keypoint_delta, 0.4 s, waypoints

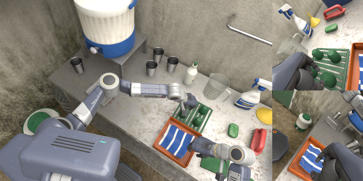R 287 866 182, 0 100 1, -83 0 56, 14, tips 15 26 124, 15 67 125, 6 43 74, -10 40 66, -21 39 60. L 300 914 432, 0 100 0, -98 0 -19, 15, tips 15 -26 124, 15 -68 126, 6 -44 74, -10 -40 66, -21 -39 60. Base. Camera 1009, 1 85 52, 100 -1 0

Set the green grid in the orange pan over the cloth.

R500500500t500501500i500500501m500500500r500500501l500500500 L499501498496500499505500500t500501500i500500500m500500500r500500500l500499499 B500500500
